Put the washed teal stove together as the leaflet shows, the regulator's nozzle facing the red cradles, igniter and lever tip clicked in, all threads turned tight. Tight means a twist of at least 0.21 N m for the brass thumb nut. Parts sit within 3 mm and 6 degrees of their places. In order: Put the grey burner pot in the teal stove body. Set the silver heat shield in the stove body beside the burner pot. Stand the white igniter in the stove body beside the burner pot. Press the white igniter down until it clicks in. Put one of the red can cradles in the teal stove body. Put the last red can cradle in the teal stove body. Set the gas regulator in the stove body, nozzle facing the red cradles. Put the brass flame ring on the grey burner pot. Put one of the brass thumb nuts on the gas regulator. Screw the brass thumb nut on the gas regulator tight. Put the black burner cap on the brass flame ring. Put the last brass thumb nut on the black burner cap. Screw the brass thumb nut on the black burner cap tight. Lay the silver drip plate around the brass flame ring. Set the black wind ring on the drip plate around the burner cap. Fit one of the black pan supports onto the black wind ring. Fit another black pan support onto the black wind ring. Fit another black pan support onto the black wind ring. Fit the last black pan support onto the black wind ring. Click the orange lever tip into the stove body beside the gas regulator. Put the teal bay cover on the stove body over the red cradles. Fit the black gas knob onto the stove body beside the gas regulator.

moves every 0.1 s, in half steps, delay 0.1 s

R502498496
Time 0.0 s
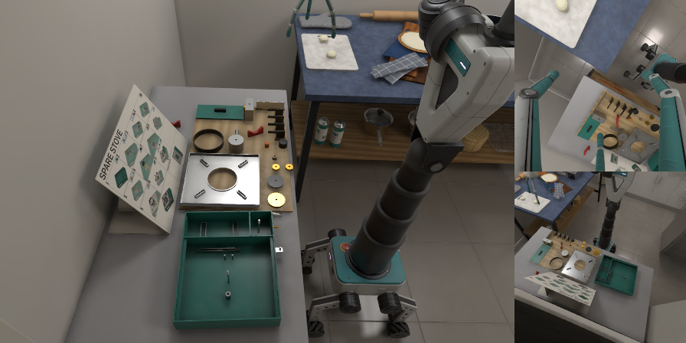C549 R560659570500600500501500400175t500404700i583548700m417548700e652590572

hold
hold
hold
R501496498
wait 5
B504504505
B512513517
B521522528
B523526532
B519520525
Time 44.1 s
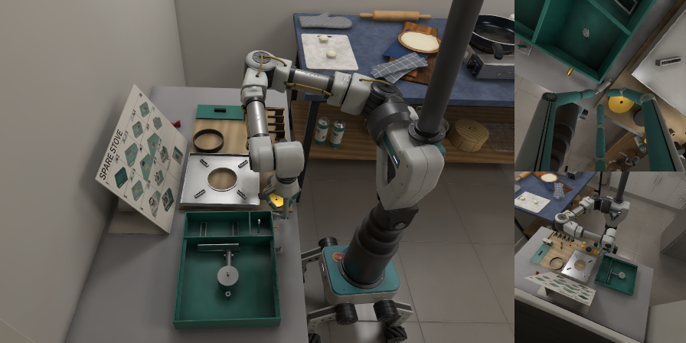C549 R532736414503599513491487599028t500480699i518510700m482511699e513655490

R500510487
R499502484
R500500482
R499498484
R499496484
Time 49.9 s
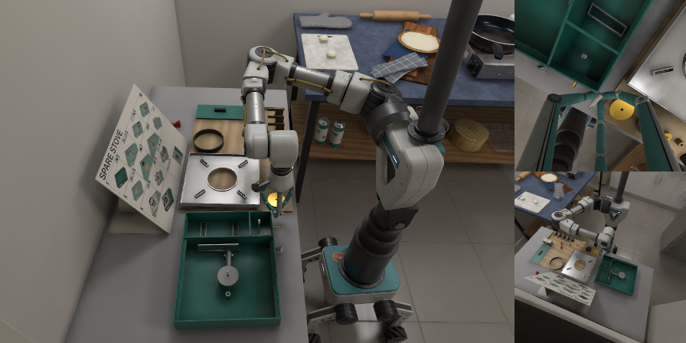C549 R530730408501600500506500600010t500487699i509507699m492506698e514653493

R574494429500620500500e484474413
R565498425500624500500e487476407
R554502424500626500500e491476407
R545508420500628500500
R533510418500628500500
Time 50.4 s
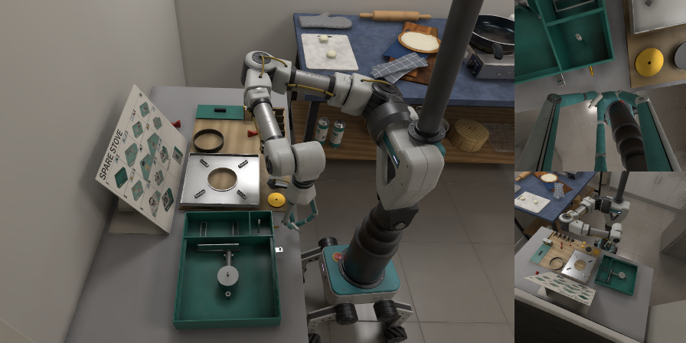C549 R543730394500600500578500563010t500487699i509506699m492506698e511648474

R521512415498630499500
R508514413498630499500
R498518412498630499500
R483524410500630500500
R474528410500626500500
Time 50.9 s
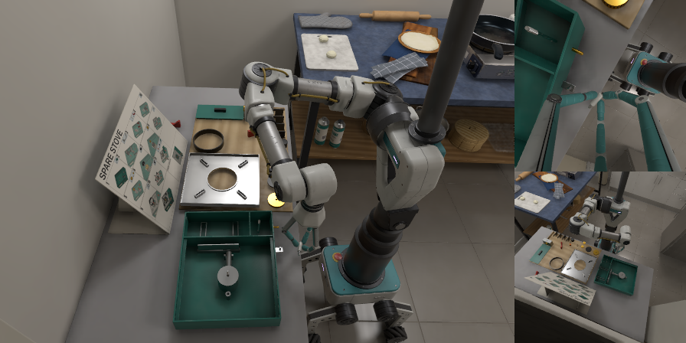C549 R546732379500600500599500488010t500487699i509506699m492506698e511647460

R470532424499606502500
R473532440499580502500t500507498i496493498m501497500
R482522465499548502500t500502499i499498499m500499500
R489512481t500499500i501500500m499500500
Rt500499500i501500500m499501500
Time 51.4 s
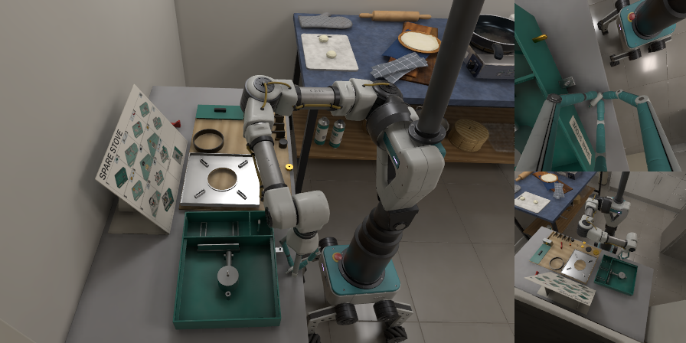C549 R540739364500600500568500426011t500486699i510507699m491506699e513650447

Rt500499500i502501500m498501500
Rt500498500i502501500m498501500
Rt500495500i506503500m495503500
Rt500494500i507503500m493503500
Rm494502501
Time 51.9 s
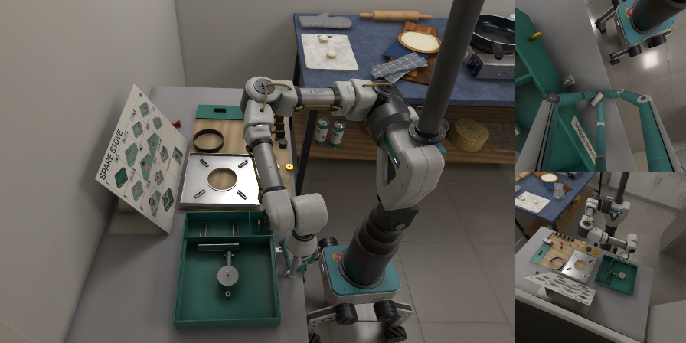C549 R540739364500600500566500425019t500482700i513509700m488508699e513650447

hold
R503498499500502500500
Rm499501500
hold
Rm499500500
